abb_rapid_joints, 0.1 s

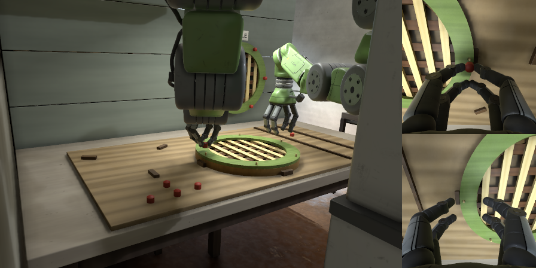R joints 25 5 73 30 128 137 13, 524 -404 94, 0 0 -100, 0 100 0, 52, tips 18 -34 146, 18 34 147, -18 35 146, -18 -34 147. L joints -31 32 25 55 121 147 62, 549 -88 84, 0 0 -100, 0 100 0, 13, tips 19 15 146, 18 -14 147, -18 -4 146, -18 7 146. Torso joints 672. Base. Camera -240 411 350, 82 -51 -25, -52 -85 3
T_ROB_R: MoveAbsJ [24.9,4.5,73.4,29.6,128.1,137.2,13.2], vmax, fine, tool0;
T_ROB_R: g_MoveTo 51.7;
T_ROB_R: Set_thumb [18.3,-33.5,146.3];
T_ROB_R: Set_index [18.4,34.1,146.6];
T_ROB_R: Set_middle [-18.4,34.8,146.3];
T_ROB_R: Set_ring [-18.4,-33.8,146.6];
T_ROB_L: MoveAbsJ [-31.4,32.0,25.2,55.1,120.5,147.0,62.0], vmax, fine, tool0;
T_ROB_L: g_MoveTo 12.8;
T_ROB_L: Set_thumb [18.5,15.0,146.4];
T_ROB_L: Set_index [18.4,-13.8,146.8];
T_ROB_L: Set_middle [-18.4,-4.4,146.0];
T_ROB_L: Set_ring [-18.4,6.7,146.0];
Set_torso [672.0];
Set_base [0.0,0.0,0.0];

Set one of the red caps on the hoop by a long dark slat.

T_ROB_R: g_MoveTo 51.8;
T_ROB_R: Set_thumb [18.3,-33.7,146.3];
T_ROB_R: Set_index [18.4,34.8,146.2];
T_ROB_R: Set_middle [-18.4,35.0,146.3];
T_ROB_R: Set_ring [-18.4,-34.0,146.7];
T_ROB_L: MoveAbsJ [-31.5,31.5,25.5,55.4,120.4,147.1,62.0], vmax, fine, tool0;
T_ROB_L: g_MoveTo 0.4;
T_ROB_L: Set_thumb [18.5,5.1,142.8];
T_ROB_L: Set_index [19.4,0.2,140.8];
T_ROB_L: Set_middle [-18.4,8.0,139.6];
T_ROB_L: Set_ring [-18.4,-4.8,140.5];
